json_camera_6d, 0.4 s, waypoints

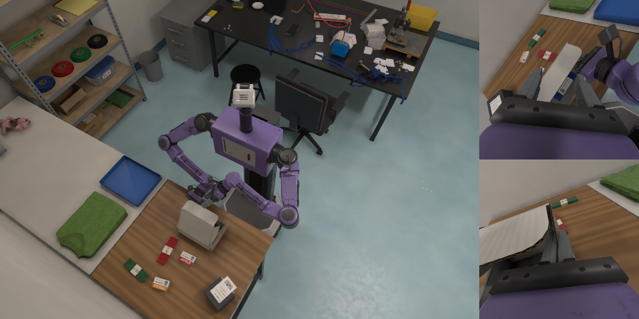R -307 298 1802, -58 80 -12, -76 -48 44, 7. L -180 220 1693, -72 57 39, 6 -51 86, 64. Base. Camera 1800, -4 -54 -84
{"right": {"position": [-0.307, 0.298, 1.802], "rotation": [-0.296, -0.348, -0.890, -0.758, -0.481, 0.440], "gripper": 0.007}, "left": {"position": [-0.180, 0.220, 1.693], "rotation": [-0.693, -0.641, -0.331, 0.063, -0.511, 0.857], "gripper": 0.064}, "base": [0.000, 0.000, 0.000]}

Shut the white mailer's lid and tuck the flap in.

{"right": {"position": [-0.307, 0.299, 1.802], "rotation": [-0.298, -0.347, -0.889, -0.757, -0.482, 0.442], "gripper": 0.005}, "left": {"position": [-0.213, 0.249, 1.675], "rotation": [-0.675, -0.734, -0.068, 0.365, -0.413, 0.834], "gripper": 0.068}, "base": [0.000, 0.000, 0.000]}
